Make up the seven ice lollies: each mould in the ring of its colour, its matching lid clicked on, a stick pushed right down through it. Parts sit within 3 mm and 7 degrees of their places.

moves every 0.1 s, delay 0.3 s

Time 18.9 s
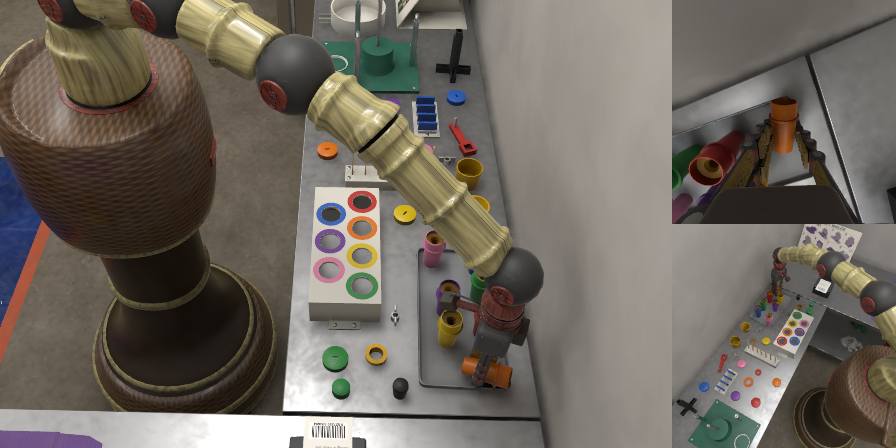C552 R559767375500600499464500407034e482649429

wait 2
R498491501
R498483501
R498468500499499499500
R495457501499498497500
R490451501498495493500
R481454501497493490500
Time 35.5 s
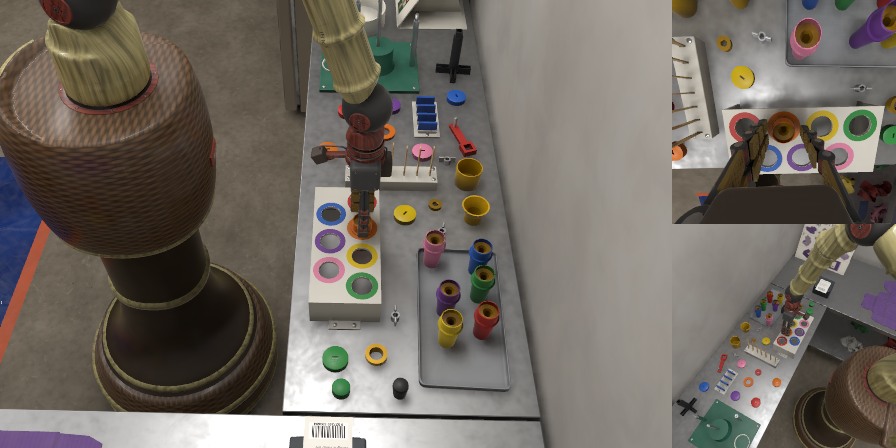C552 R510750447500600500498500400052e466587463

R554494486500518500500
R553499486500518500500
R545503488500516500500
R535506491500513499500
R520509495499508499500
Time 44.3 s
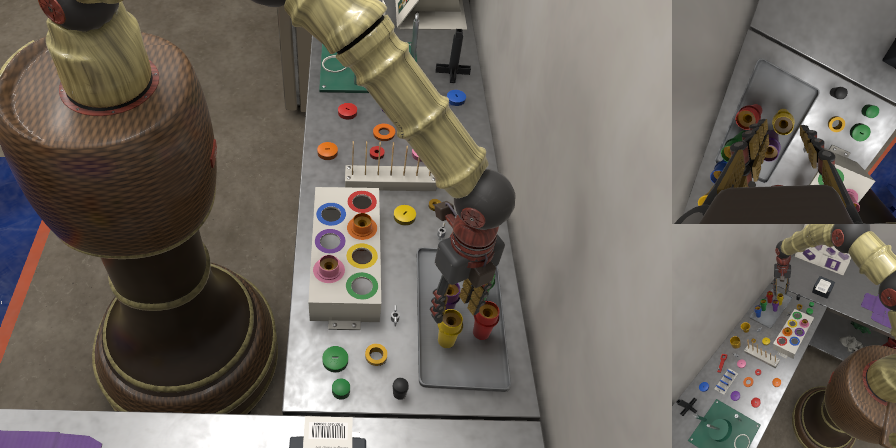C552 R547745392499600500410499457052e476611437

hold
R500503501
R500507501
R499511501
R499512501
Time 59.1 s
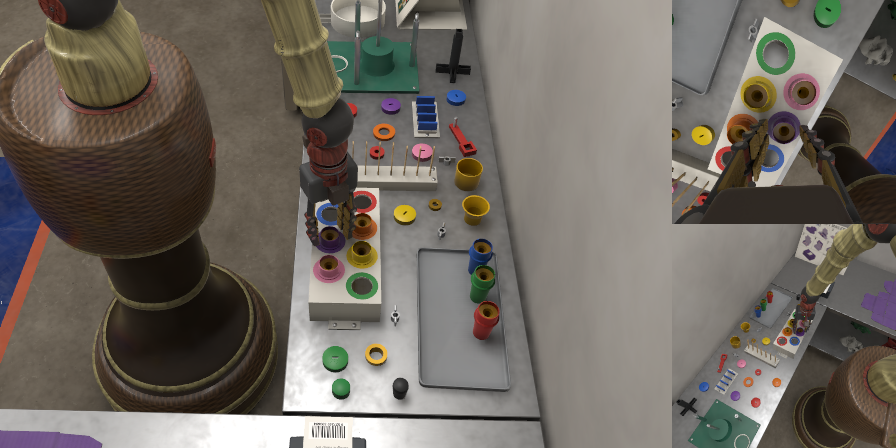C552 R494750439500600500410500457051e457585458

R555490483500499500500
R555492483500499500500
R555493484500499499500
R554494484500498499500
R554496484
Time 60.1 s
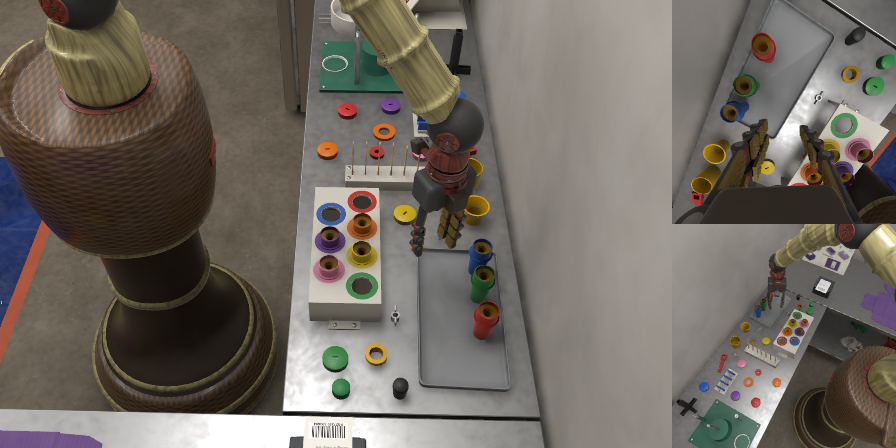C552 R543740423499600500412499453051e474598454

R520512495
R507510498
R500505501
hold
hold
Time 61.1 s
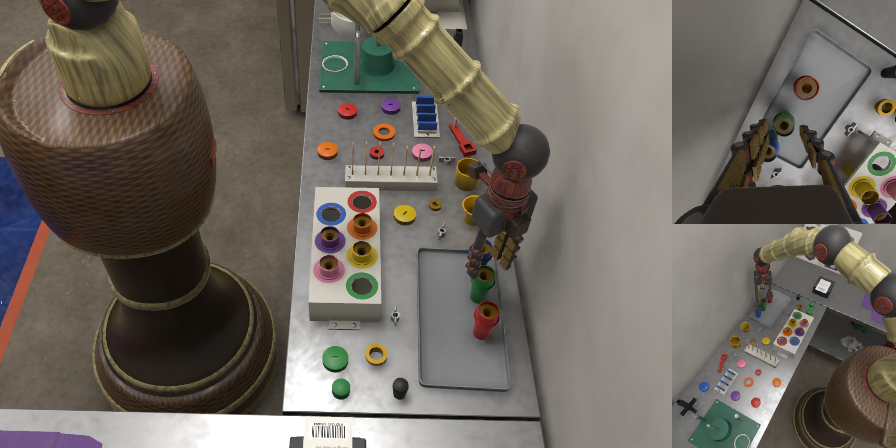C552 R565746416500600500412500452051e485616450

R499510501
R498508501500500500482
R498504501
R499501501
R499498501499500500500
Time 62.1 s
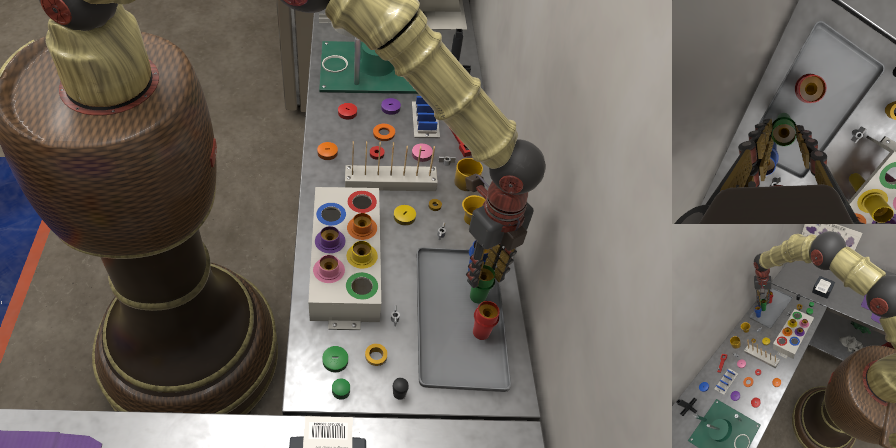C552 R565754416500600500412500452037e487622450

hold
hold
R498492501
R496485501
R486475500500499499500
R474470499
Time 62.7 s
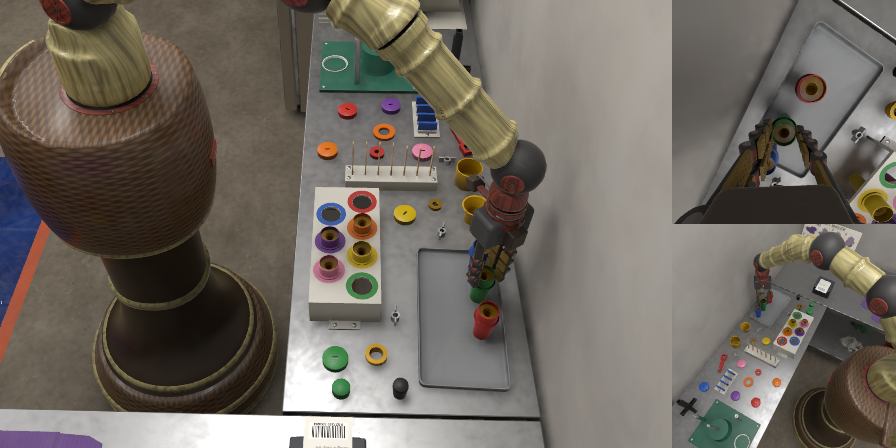C552 R565754416500600500412499452037e487622450

R462468498500498500500
R453471498500498501500
R448477497500497501500
R448480497500497501500
R447483497501497502500
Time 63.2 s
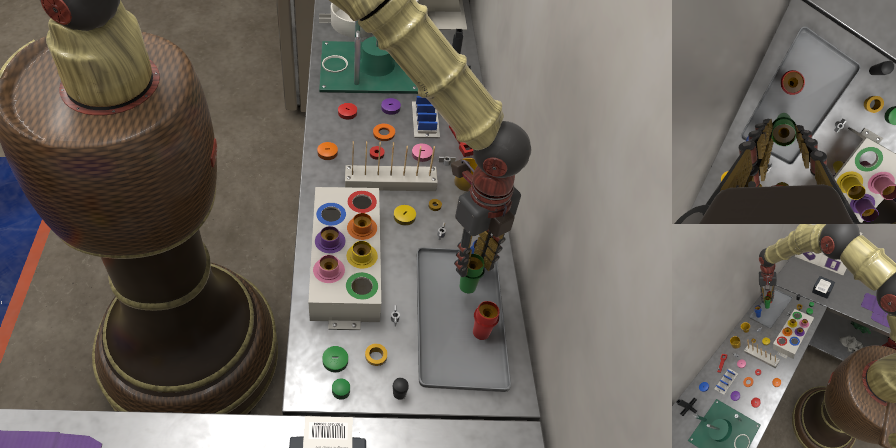C552 R556743415501600499413501450037e480608450

R447484498501497501500
R446487498500498501500
R447491498500498501500
R454498498500498501500
R465504498500498501500
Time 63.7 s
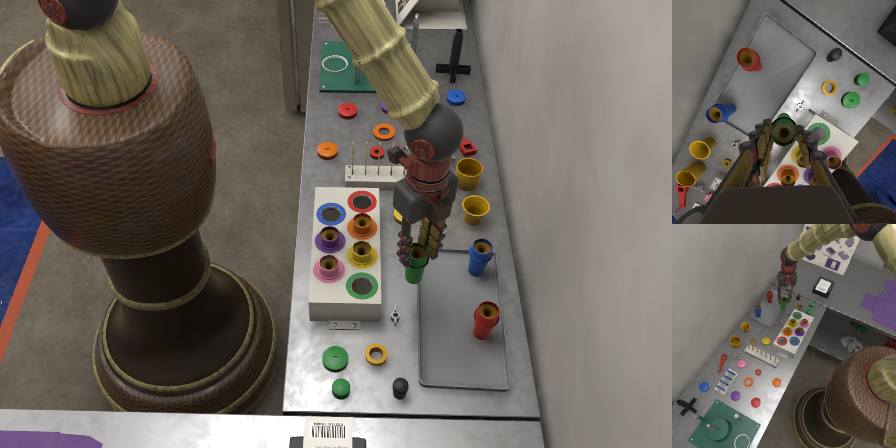C552 R529734414501600500416501446037e464589450

R480508499
R492508500
R497506501
hold
hold
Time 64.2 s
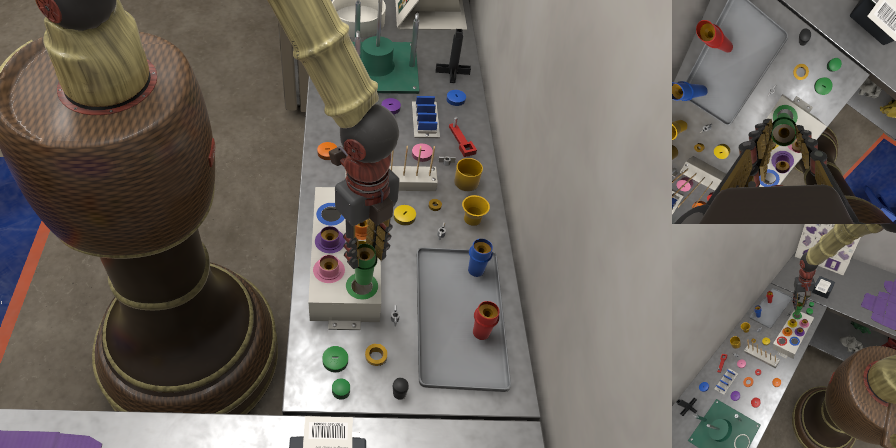C552 R509733413501600500418501443037e454582449

hold
hold
R500501501
R500506501
R500512502
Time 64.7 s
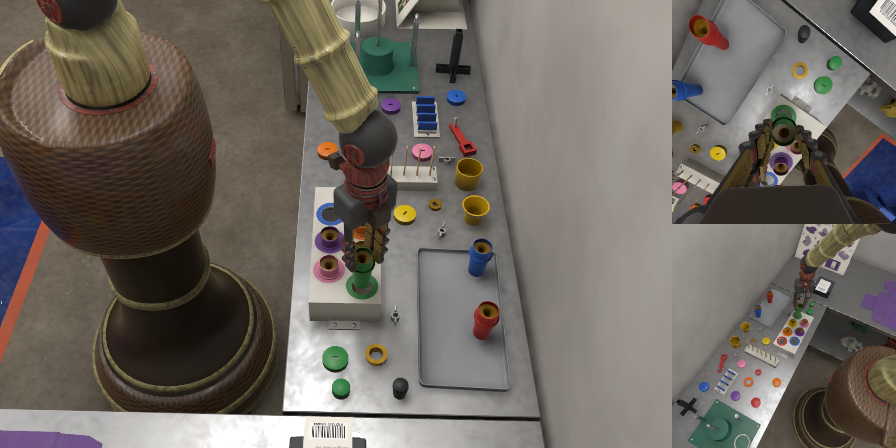C552 R508736413500600500418500443037e455583449

R499517501
R499522501
R499523501
R499521501
R498517501
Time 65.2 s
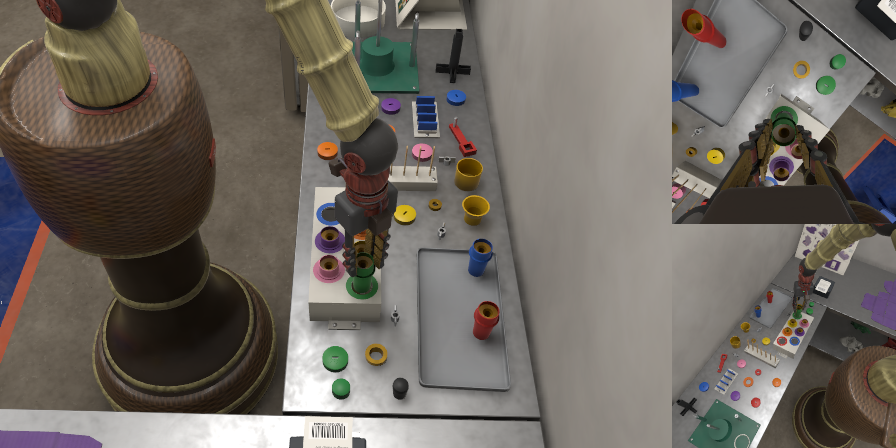C552 R509741413500600500418500443037e457587447

R499512501
R499507501
R499502501
R499500501
hold
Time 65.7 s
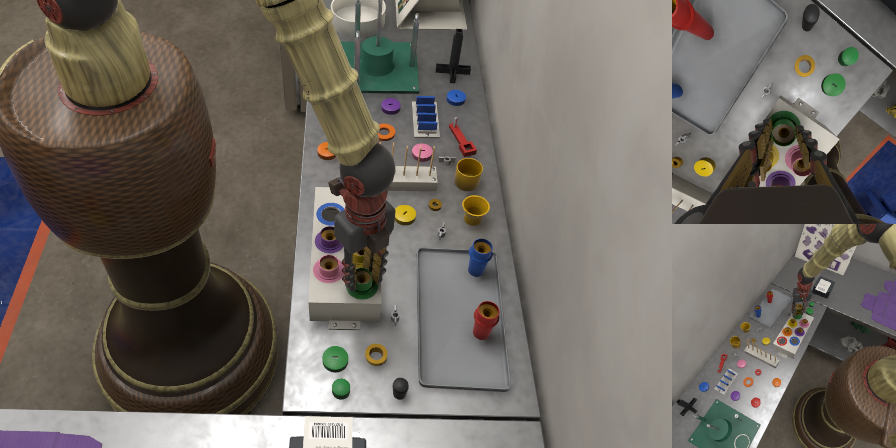C552 R509752413500600500418500443037e461594444

hold
hold
R499498501500500500514
hold
hold
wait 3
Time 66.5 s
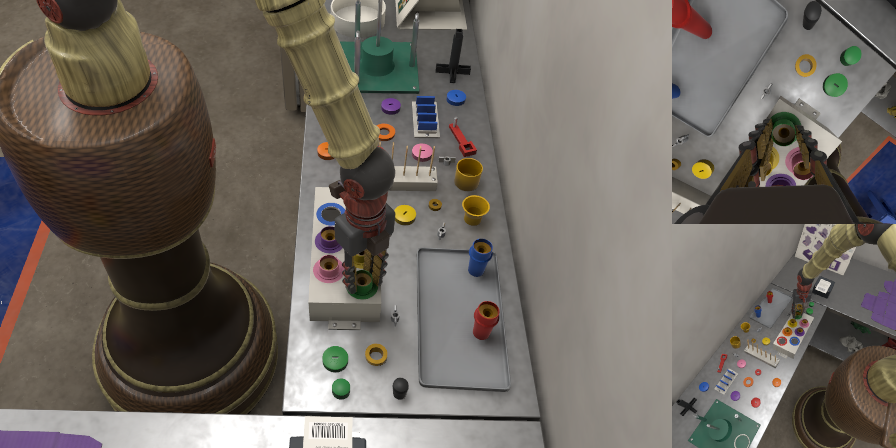C552 R509753413500600500418500443037e462595444

hold
hold
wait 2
R499492501
R500485501
R508476498
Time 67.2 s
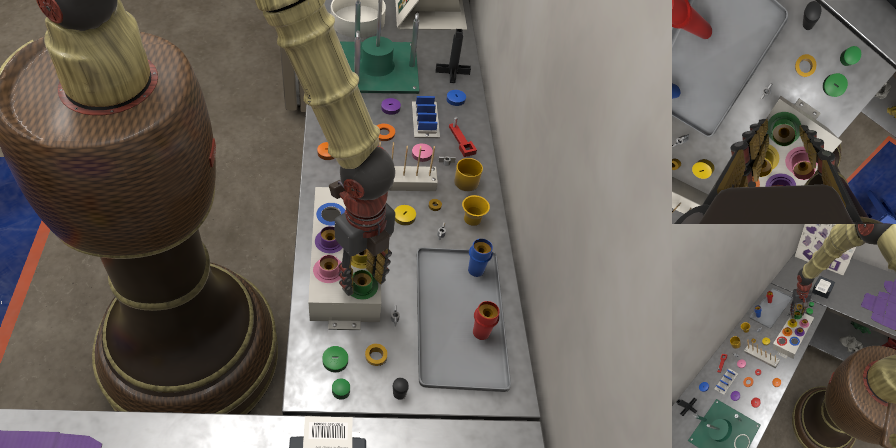C552 R509753413500600500418500443051e462595444

R517473496
R533476491
R545483488
R553489486
R554492486
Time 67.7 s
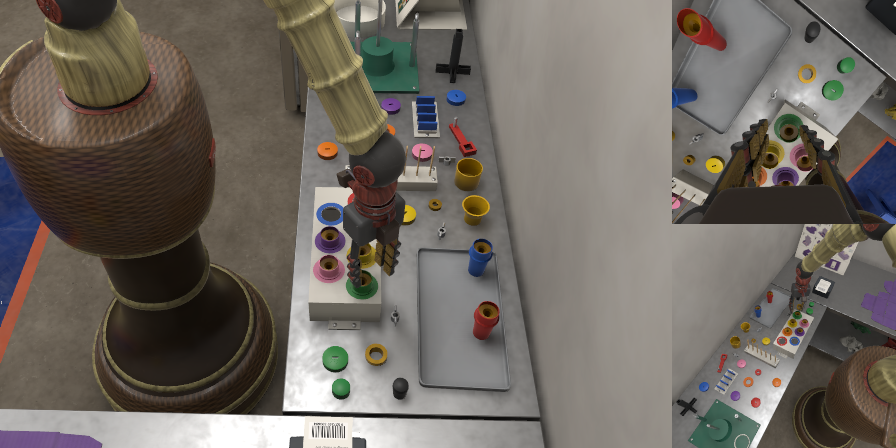C552 R514744412500600500418500443051e460591446

R552494485
R552495486
R551498486
R550501487
R542507489
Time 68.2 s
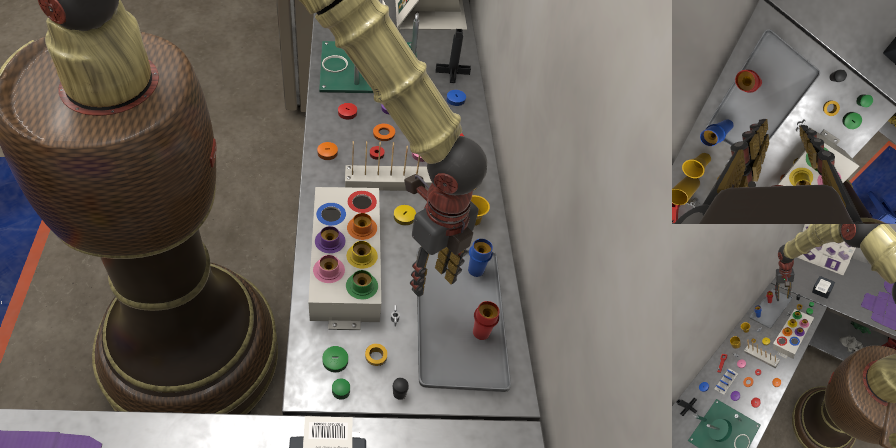C552 R541740403499600500418499443051e471601444

R532512492
R517513496
R506509499
R499504501
R498500501
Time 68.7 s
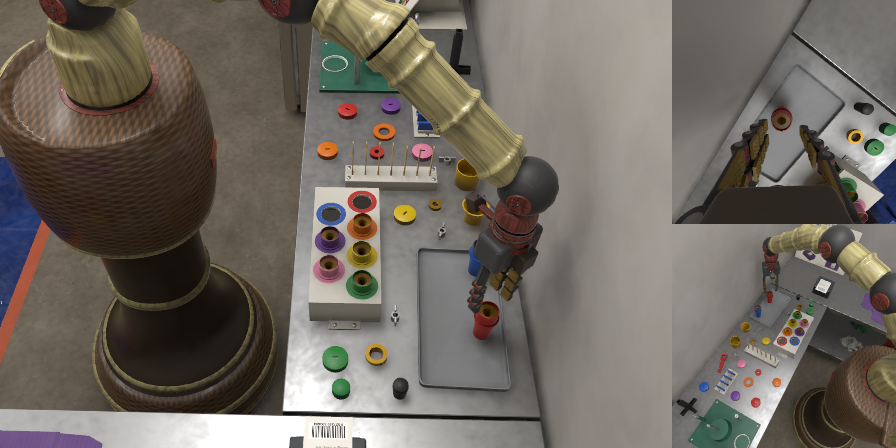C552 R563744396499600500418499443051e482620441

hold
hold
R499503501
R499507501
R499511501
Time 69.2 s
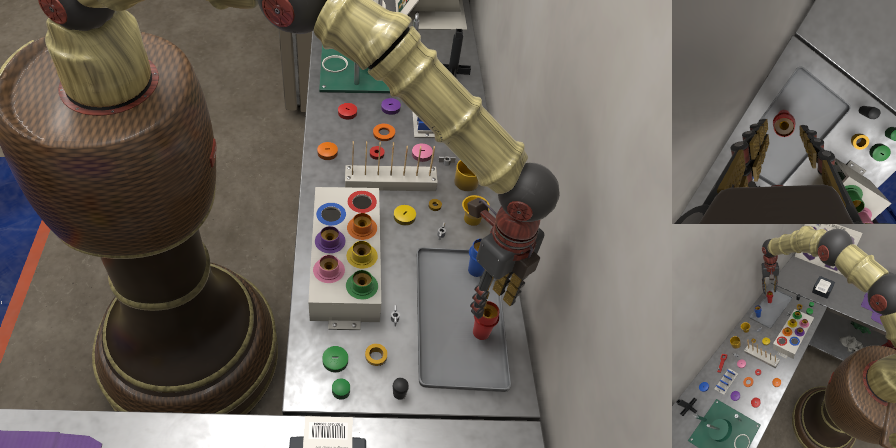C552 R564746396500600500418500443051e483624440

R499512501
R499510501
R498507501500499500482
R499503501
R499501501
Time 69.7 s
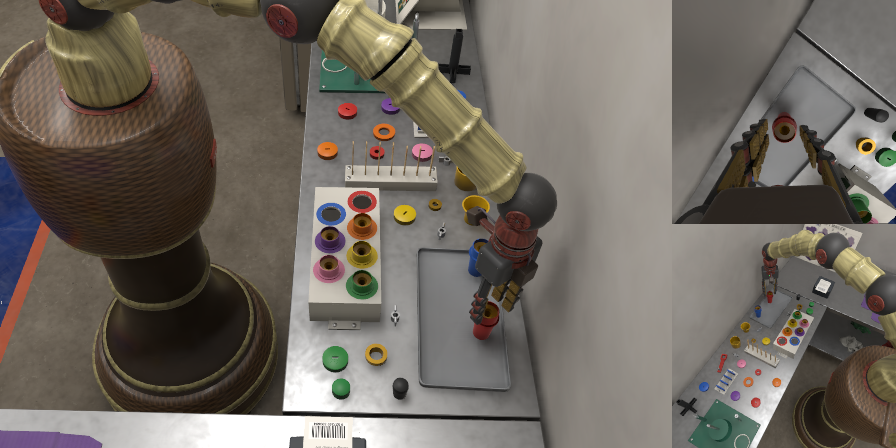C552 R564752396500600500418500443051e484627440

Re504505498
hold
hold
hold
hold
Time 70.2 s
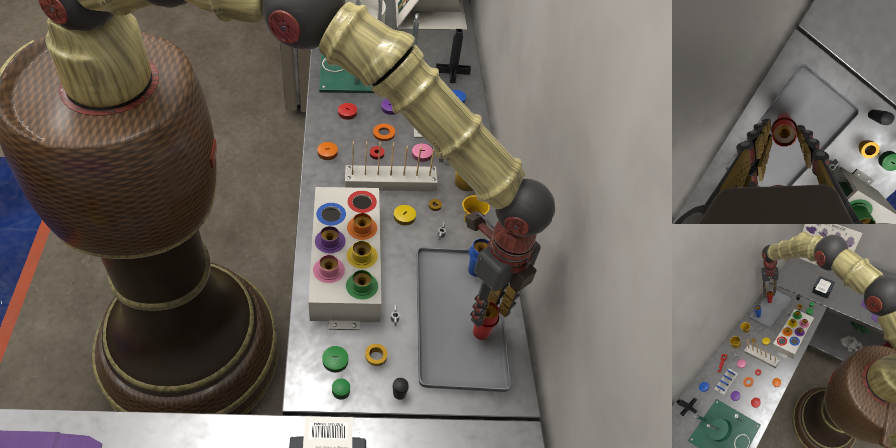C552 R564754396500600500418500442037e485629440

R498498501500500500496
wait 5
R497498502
hold
R498498501
hold
R499497501
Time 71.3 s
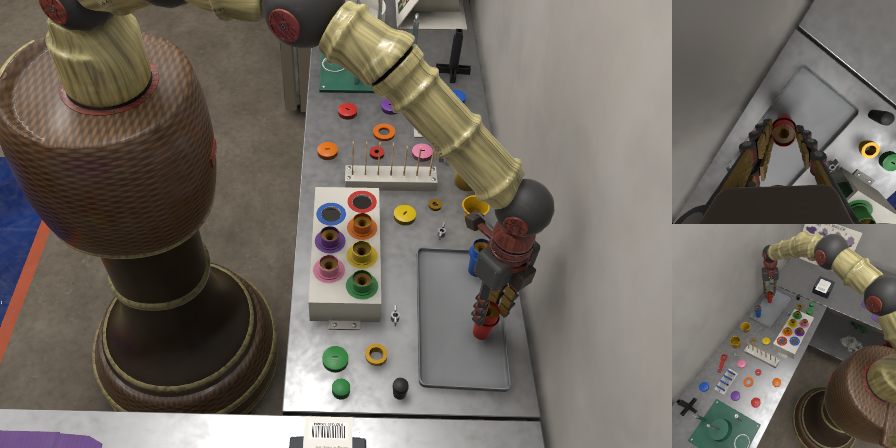C552 R564754396500600500418500442037e485629439

R498492502
R497486504
R491477511
R483471520
R475470530
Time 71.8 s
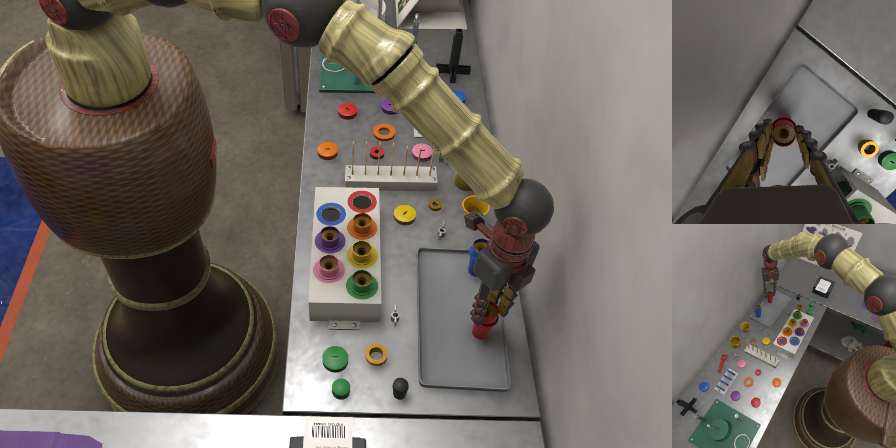C552 R564753396500600500418500442037e485628440

R470472536
R467477539
R467479540
R467481540
R467482540
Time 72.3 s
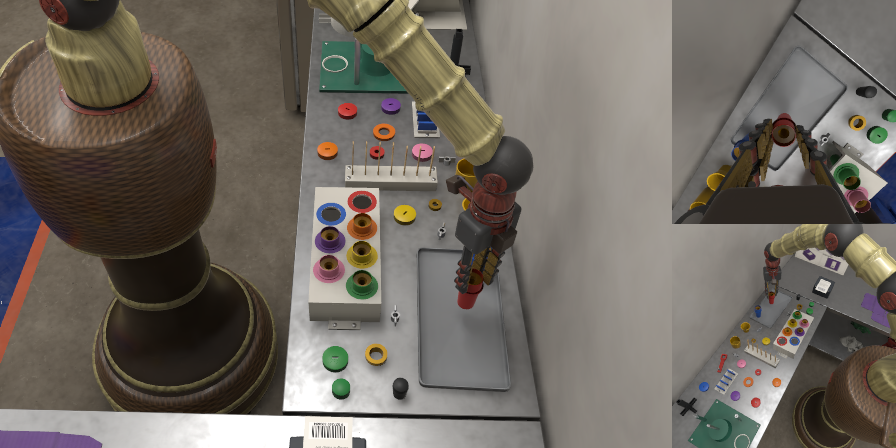C552 R555741408501600500418500442037e479608446

R467483541
R466484541
R465485541
R465487541
R466489542
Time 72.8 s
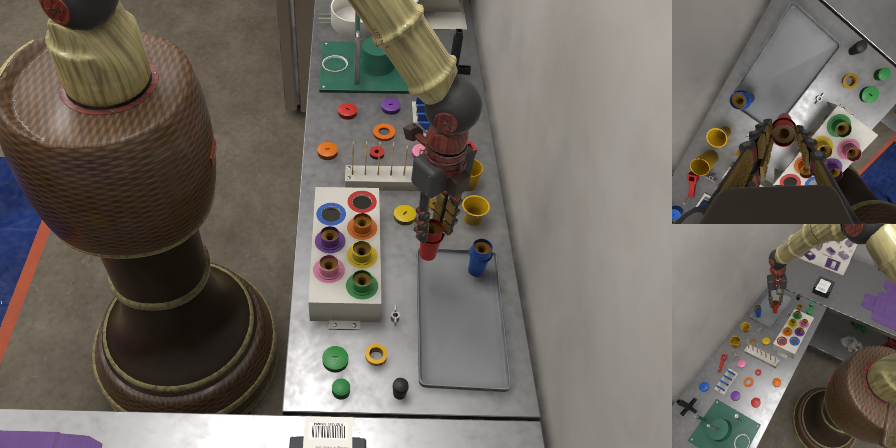C552 R538732428501600500418500442037e468589458

R466492542
R466498541
R468504538
R475513530
R484518519
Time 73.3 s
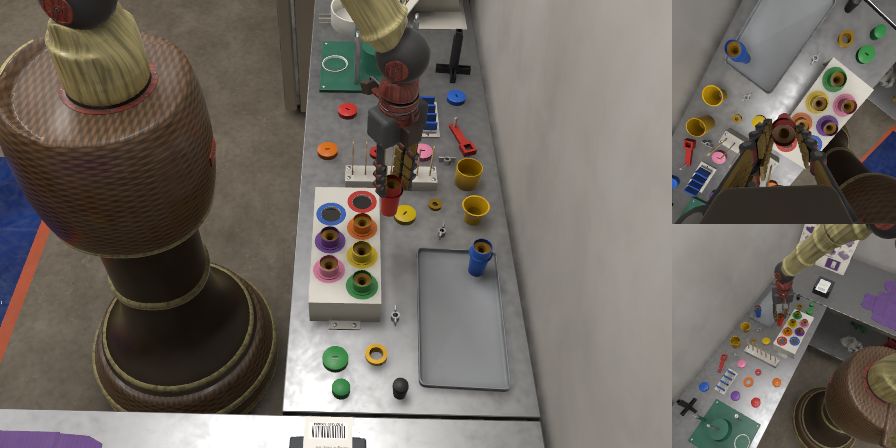C552 R521727450500600499418500442037e457576470

R491518509
R497512502
R498505500
hold
hold
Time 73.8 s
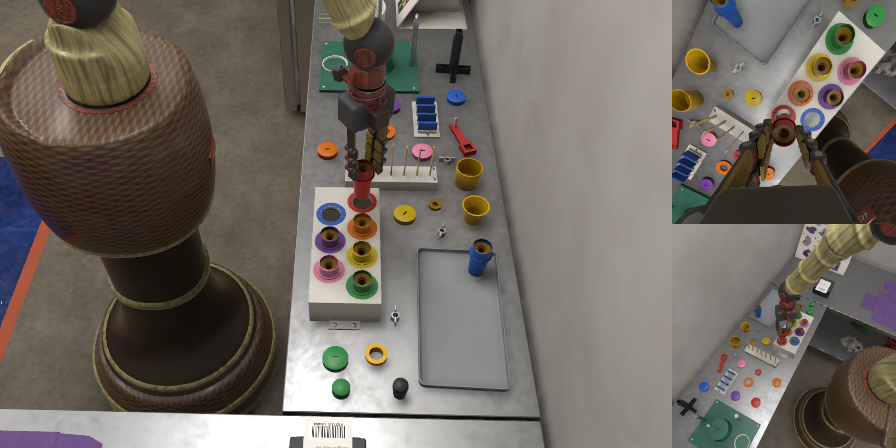C552 R511734464500600500418500442037e456575476

R499498500
hold
hold
R500499499
R501499499
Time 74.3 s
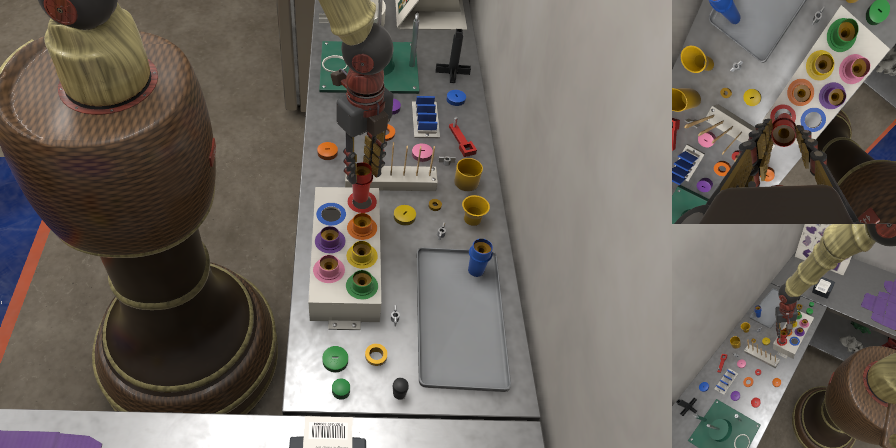C552 R510735464500600500418500442037e457576476

hold
R499498499
hold
hold
R499502500
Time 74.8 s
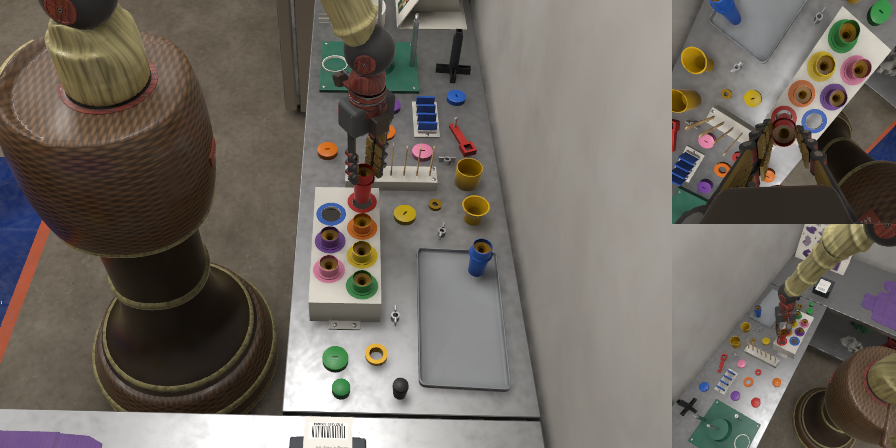C552 R511736464500600500418500442037e458577476

R499506500499501500500
R499513500
R499518500
R499522500
R499523499
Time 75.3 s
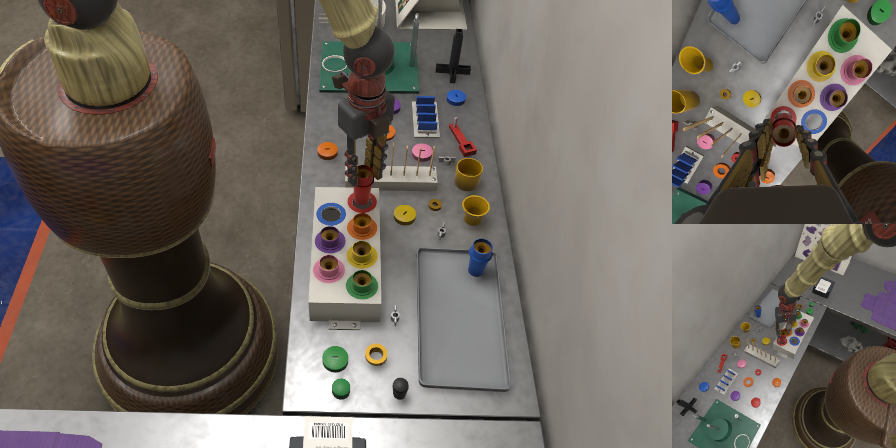C552 R511737463500600500418500443037e458578475

R498522499
R498518500
R500512500500500499500
R499507500
R498503500
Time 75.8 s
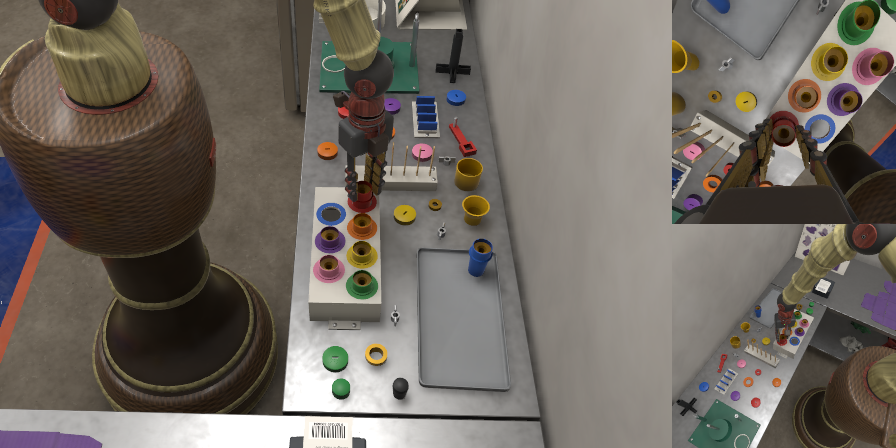C552 R511749463499600499418499443037e465586474

R499501500
hold
hold
R499500500500500500515
hold
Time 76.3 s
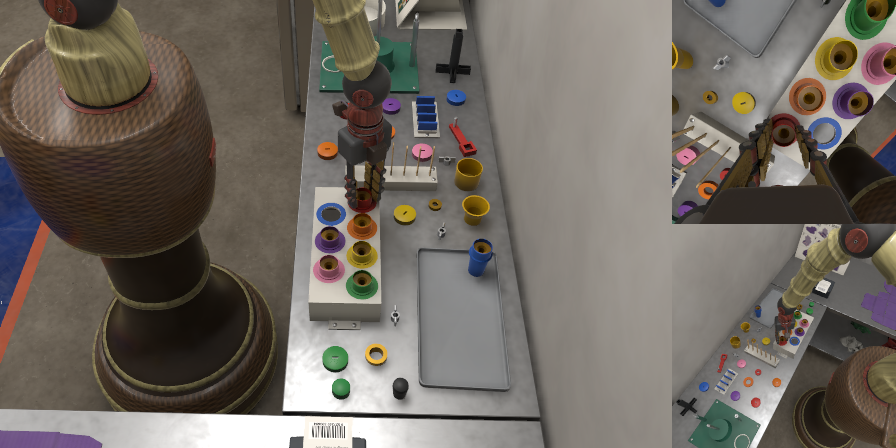C552 R511753463500600499418500443037e467589474

hold
hold
hold
hold
hold
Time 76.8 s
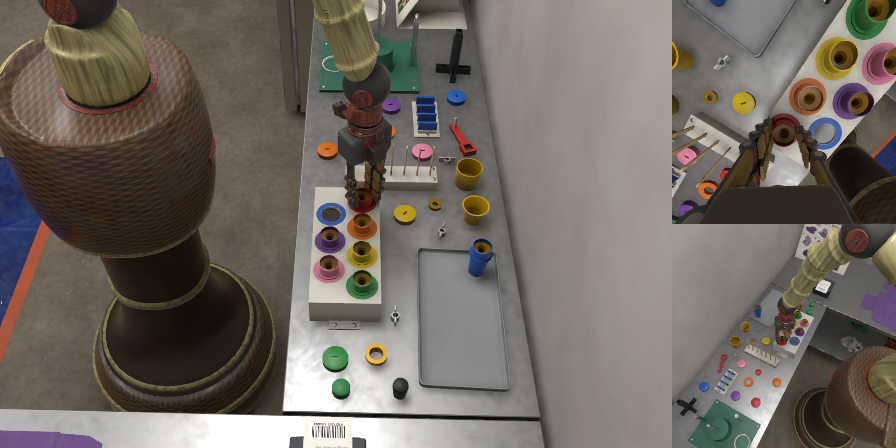C552 R511753463500600500418500443037e467589473

hold
hold
hold
hold
hold
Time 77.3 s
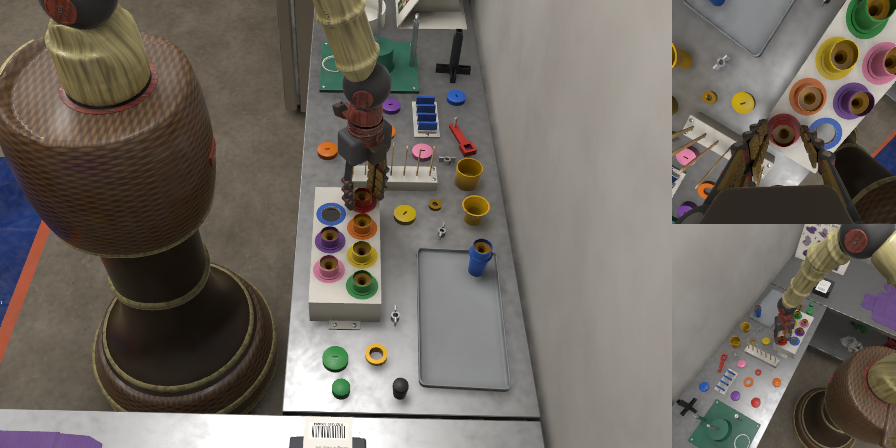C552 R511753463500600500418500443052e467589473

R498498500
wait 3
R499493500
R500487499
R506479496
R513475492
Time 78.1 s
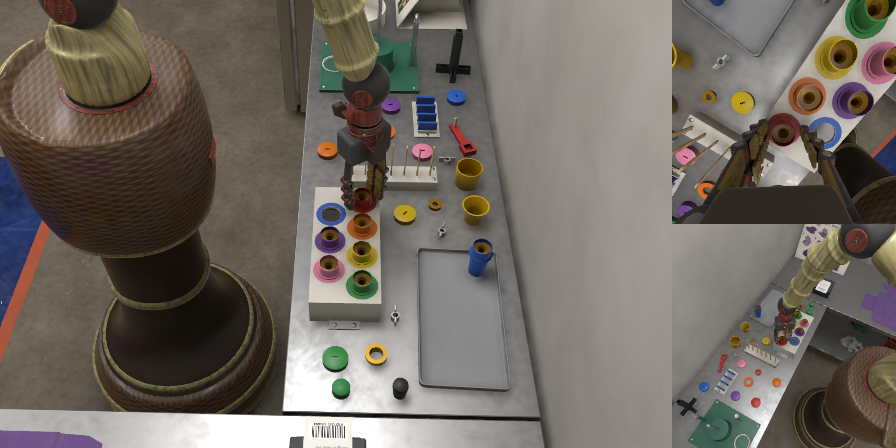C552 R511753463500600500418500443052e467589473

R527476485
R538482478
R544489474
R546492474
R545493474
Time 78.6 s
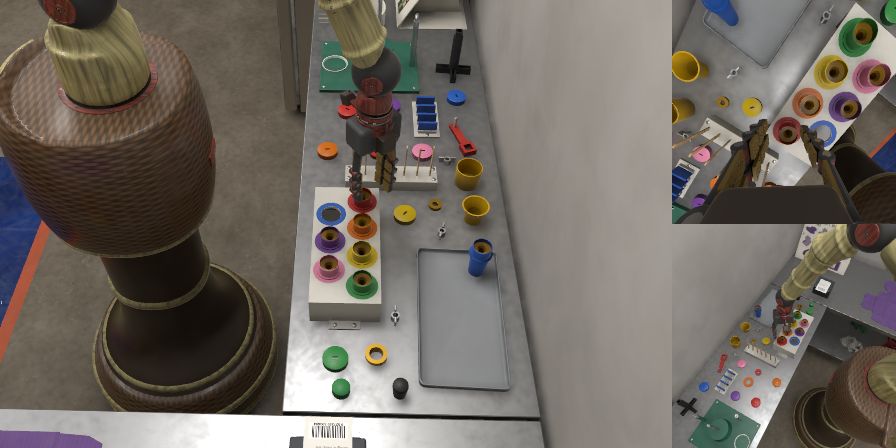C552 R516744460501600499418500443052e464584473

R545494475
R545496475
R545497475
R544500475
R542503476
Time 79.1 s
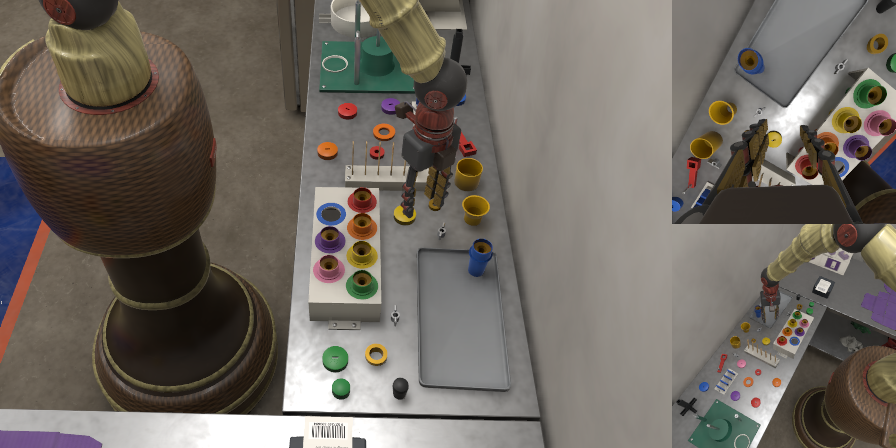C552 R540740446500600500418500443052e473592466

R535508481
R526511486
R513511493
R504509498
R499504501
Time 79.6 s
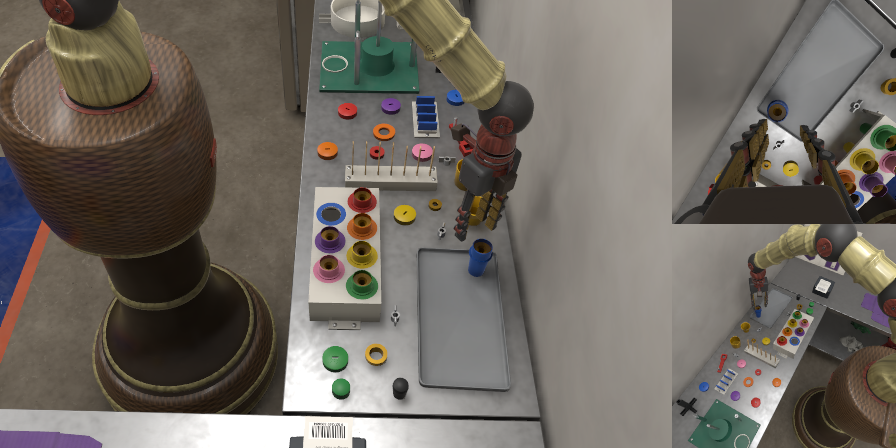C552 R563742433499600500418499443052e483608460

hold
hold
hold
hold
hold
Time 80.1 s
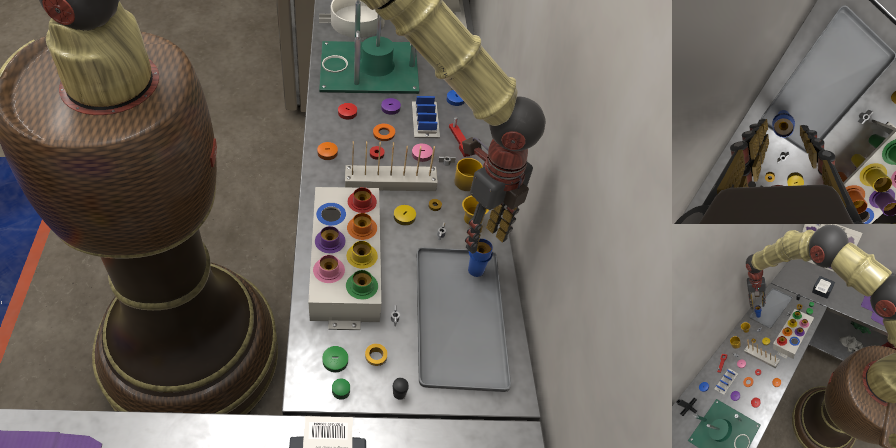C552 R566746431500600500418500443052e486613459

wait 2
R498498502
hold
R499498501
hold
R499500501
R499505501
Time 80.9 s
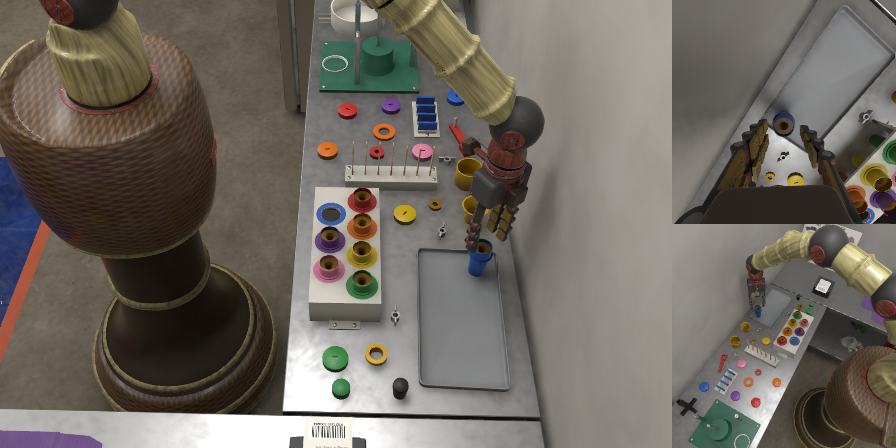C552 R566746431500600500418500443052e486613459

R499510501
R499513501
R499512501
R499509501
R499505501500500500482
R499502501
